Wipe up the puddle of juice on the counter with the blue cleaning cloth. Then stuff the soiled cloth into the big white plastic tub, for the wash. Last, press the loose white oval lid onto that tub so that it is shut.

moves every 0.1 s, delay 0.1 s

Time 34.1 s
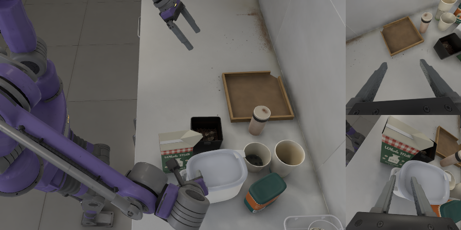C555 R510696334508577563593471524036e420607335 L517671446558579481469501405080e383594437

R521487508496511511500
R529493511496512512500
R532498513496512512500
R530504512497510511500
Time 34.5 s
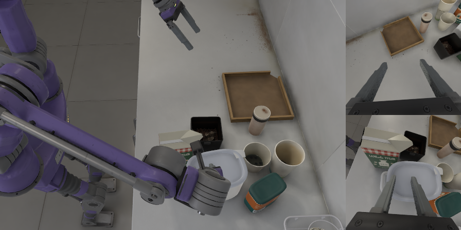C555 R520692338504582558599489509036e423609336 L517671446558579481469501405080e382594437

R525510510497509509500
R515515506498505505500
R505516502
R501514501
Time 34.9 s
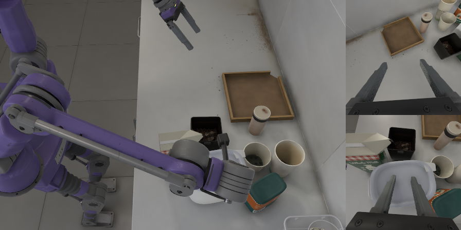C555 R529697341500584554600500499036e432616336 L517671446558579481469501405080e382594437

R500510501
R500508501
R500510502
R500511502
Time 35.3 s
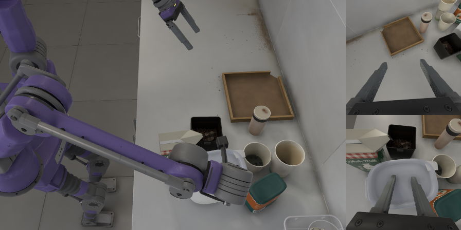C555 R529699341501584555600500499036e434617336 L517671446559579481469500405080e383594437

R500511503
hold
hold
R500495502500500500540
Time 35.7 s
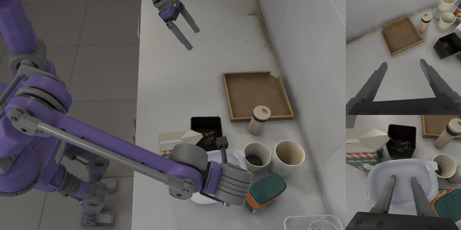C555 R529699341501583555600500499036e434617336 L517671446559579481469501405080e383594437

R500479501500501500540
R501471500500507500540
R501475499500514499528
R501480499501517499500
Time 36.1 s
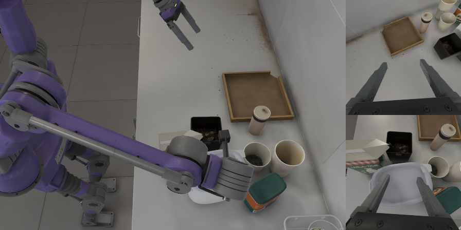C555 R529691342505583555600500492073e431614337 L517671446558579481469500405080e383594437

R502482499501517500500
R502484499500518500500
R500485500500518500500
R497486500501518499500
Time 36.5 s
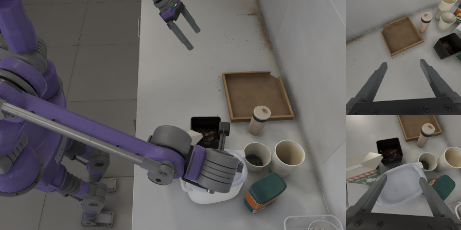C555 R530683341520583552594499466080e422608339 L517671446558579481469500405080e383594437

R496487499501518499500
R494487499500517500500
R492487499500517500500
R489487499500518500500
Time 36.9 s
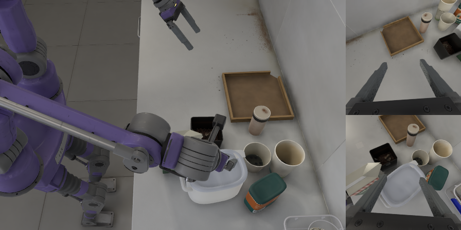C555 R528677341533583546582499442080e412602342 L517671446558579481469500405080e383594437

R487487500501518500500
R487488500501517499500
R487490499500517499500
R487490499500518500500
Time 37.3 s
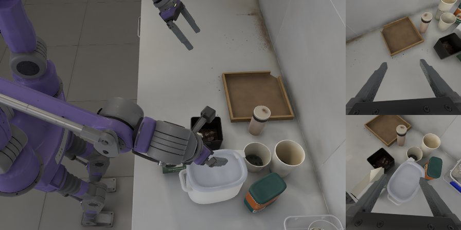C555 R522672341545582536563499422080e399597347 L517671446558579481469500405080e383594437

R487490499500518500500
R487490499500517500500
R488490499501516500500
R493494499501510500500
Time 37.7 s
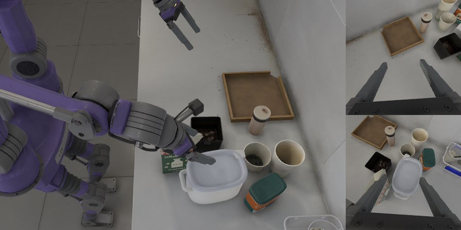C555 R516667340552582523540500409080e386594350 L517671446558579481469500405080e383594437

hold
R500500500
hold
hold
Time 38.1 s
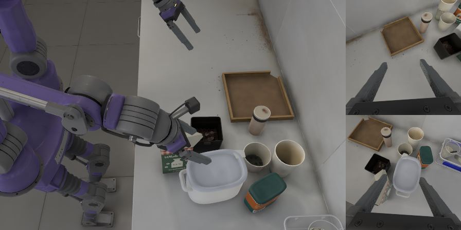C555 R515666340554582520535500406080e382594351 L517671446558579481469500405080e383594437

hold
hold
hold
hold
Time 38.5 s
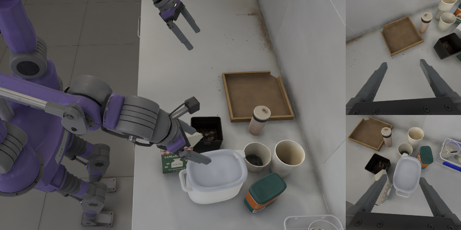C555 R515666340554582521535500406080e382594351 L517671446558579481469500405080e383594437

hold
hold
hold
hold
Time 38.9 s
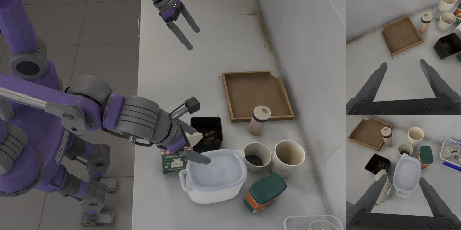C555 R515666340554582521535500406080e382594351 L517671446558579481469500405080e383594437

hold
hold
hold
hold
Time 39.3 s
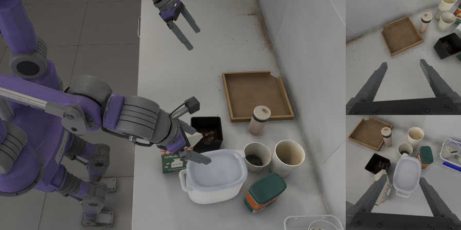C555 R515666340554582521535500406080e382594351 L517671446558579481469500405080e383594437

done
